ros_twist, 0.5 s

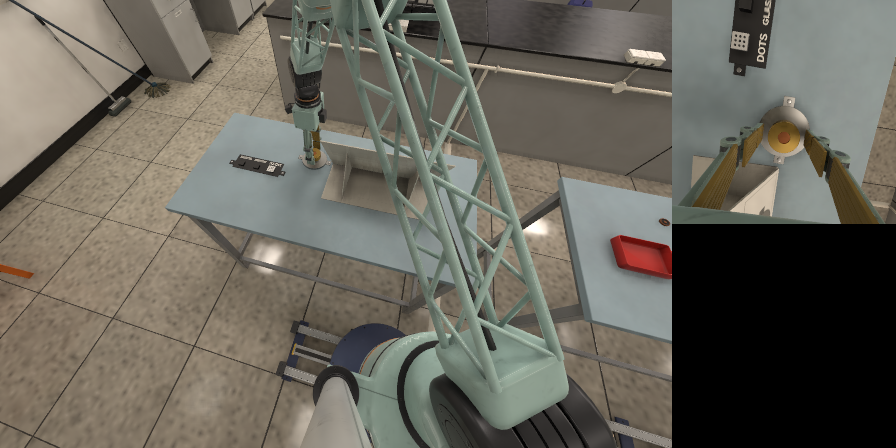R 750 525 870, 0 0 -100, 100 3 0, 80. Base. Camera 42 228 1629, 46 13 -88, 27 -96 0

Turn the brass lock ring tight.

twist: {linear: {x: 0.000, y: 0.000, z: 0.036}, angular: {x: 0.00, y: 0.00, z: 0.00}}
gripper: {position: 0.080}
cmd_vel: {linear: {x: 0.000, y: 0.000}, angular: {z: 0.000}}
